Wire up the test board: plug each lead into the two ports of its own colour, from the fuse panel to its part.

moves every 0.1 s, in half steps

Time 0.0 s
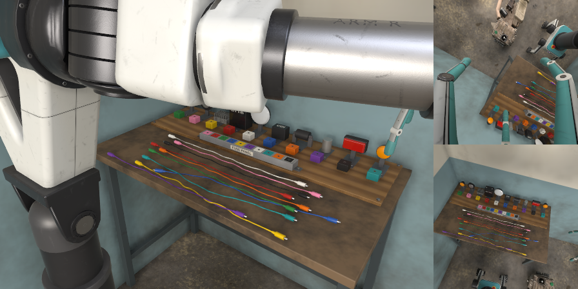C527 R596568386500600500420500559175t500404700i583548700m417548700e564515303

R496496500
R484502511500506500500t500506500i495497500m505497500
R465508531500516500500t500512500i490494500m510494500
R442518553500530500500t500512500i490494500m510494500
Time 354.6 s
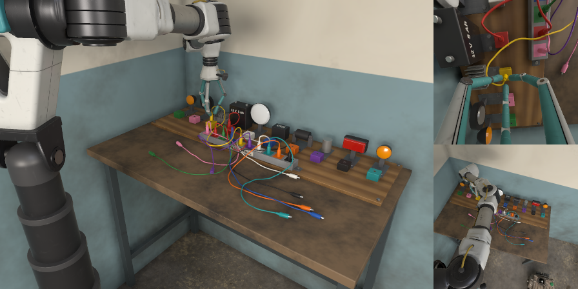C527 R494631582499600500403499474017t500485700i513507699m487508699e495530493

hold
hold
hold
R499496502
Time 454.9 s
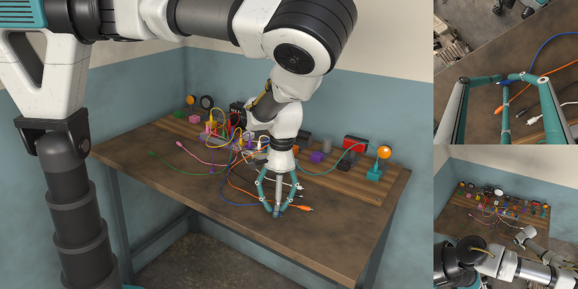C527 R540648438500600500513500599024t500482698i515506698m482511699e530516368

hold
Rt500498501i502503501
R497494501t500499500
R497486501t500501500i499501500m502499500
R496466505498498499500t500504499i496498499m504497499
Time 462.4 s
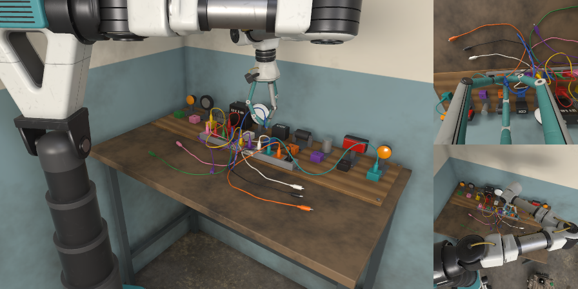C527 R540607502506600505471497596006t500489698i507505698m492505698e549515409

R527500634532518507500
R533510630536518507500
R536524618540522508500
R538534604542522509500
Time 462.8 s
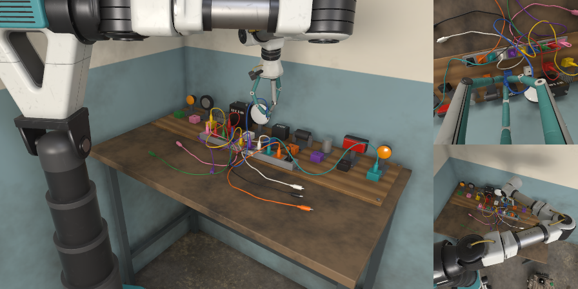C527 R545608524503598522481479596006t500489698i507505698m492505698e550517419

R533548580540522508500
R528556556534518506500
R517560531524512504500
R508554517
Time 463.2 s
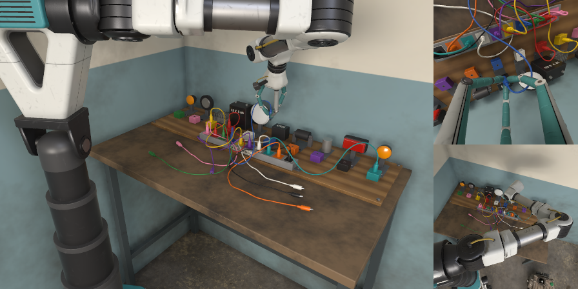C527 R550616537502592539493461592006t500489698i507505698m492505698e551518421

R502538505
hold
hold
hold
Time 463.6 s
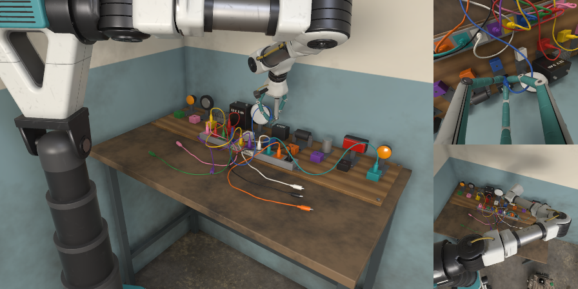C527 R550621538502591542494458591006t500489698i507505698m492505698e551519422

hold
R496498498
hold
hold
R495496496
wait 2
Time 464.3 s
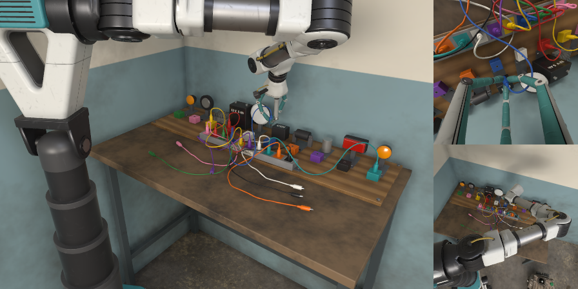C527 R550622538502591542494458591006t500489698i507505698m492505698e551519422

hold
hold
R494516498495500502500
R493534495488500502500t500521491i473484486m527483486
R493550497483500504500
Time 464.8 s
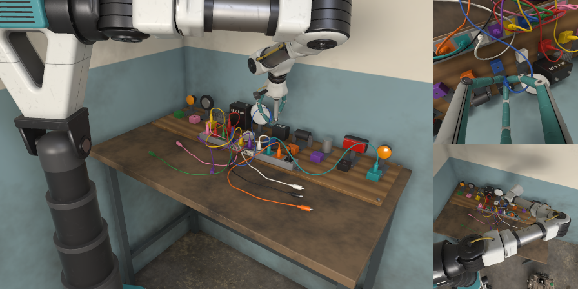C527 R550623537501592540494460591006t500489698i507505698m492505698e551520424

R494552498483500504500t500520492i474484487m526484487e502512551
R496546500488500503500
R497536501
R500528500496500500500
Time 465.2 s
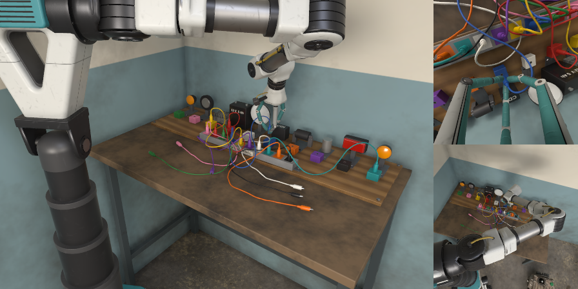C527 R549632537499594533495467594007t500489697i507505698m492505698e551521430

R501520503
R503514503
R502510505
R497508503
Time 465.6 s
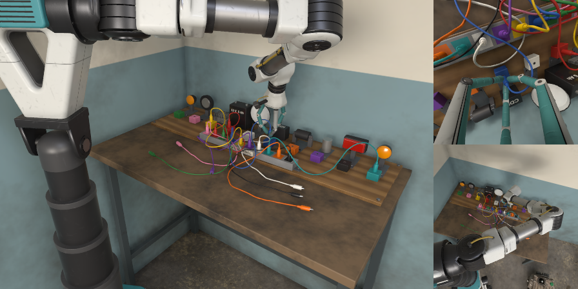C527 R550635537499595532495468595007t500489697i507505698m492505698e550522433

R494506499
R496504494
R501504494
R502504496
